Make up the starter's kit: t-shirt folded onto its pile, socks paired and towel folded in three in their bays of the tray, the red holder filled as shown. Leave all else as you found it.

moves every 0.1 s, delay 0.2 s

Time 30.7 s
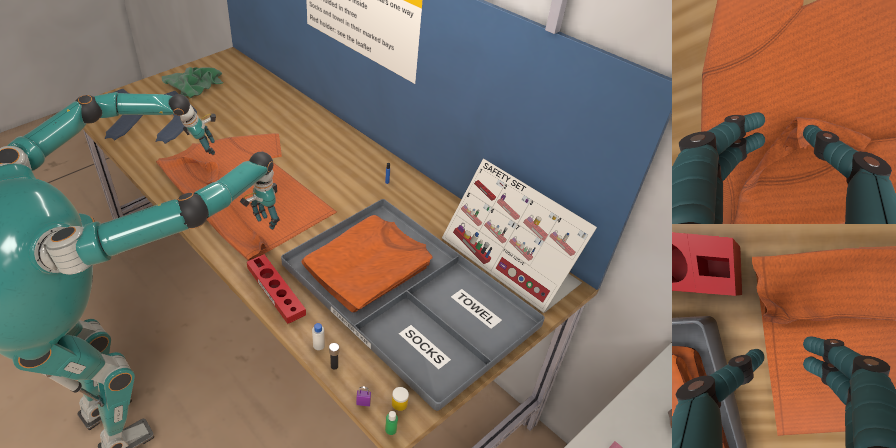C543 R445843632500600500437500577040t500471645i512528646m488528647e404779570 L386843734530592524530515406039t500529645i512473647m488473647e294785706

R500488502t500497500i500503500m500503500 L493487496497495500500t500503500i500497500m500497500
R500490501 L492490495498495500500i500498500m500498500
R500492501t500498500i500502500m500502500 L493492495498495500500t500502500i500498500m500498500
R499495501 L494495495
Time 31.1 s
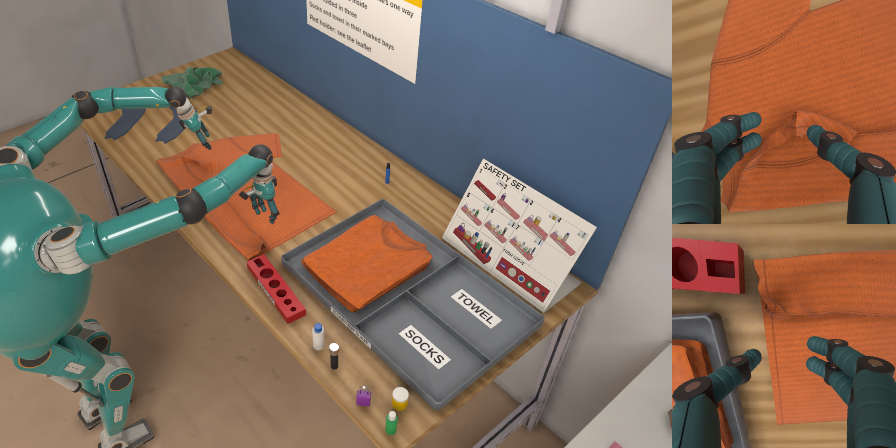C543 R445837633500600500437500578046t500468645i512531646m488531647e403777571 L382837733528593522537511408046t500532645i512469647m488469647e292782707

R499497501m500501500 L496497497499498500500
R500499500 L498499499
hold
hold
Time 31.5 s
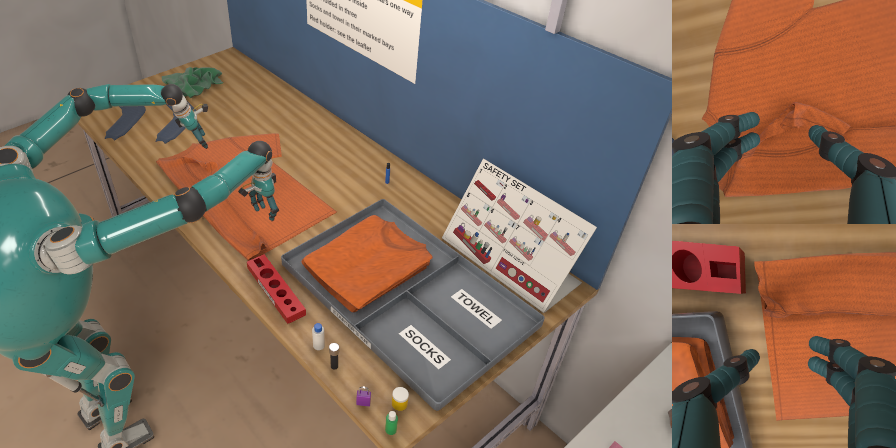C543 R445835633500600500437500577049t500466645i512533646m488532647e403776571 L380834731527594522542509410049t500534645i512468647m488468647e289780708

hold
L493502500498499502500
L486505500497497503500
L479509501496496504500
L474512502495495505500
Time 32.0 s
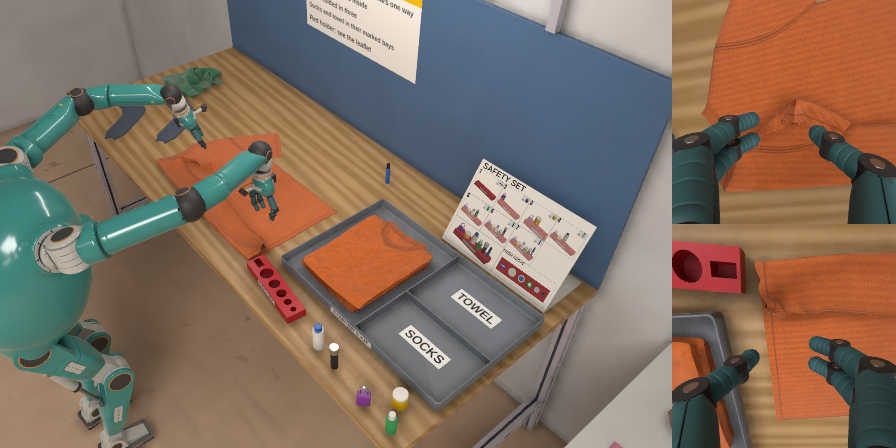C543 R445835633500600500437500578049t500466645i512533646m488533647e403776571 L378835731525595521543508410050t500534645i512467647m488467647e289780709

L473515502494494506500
L474517502493493506500
L477519502493493506500
L479520502493493506500
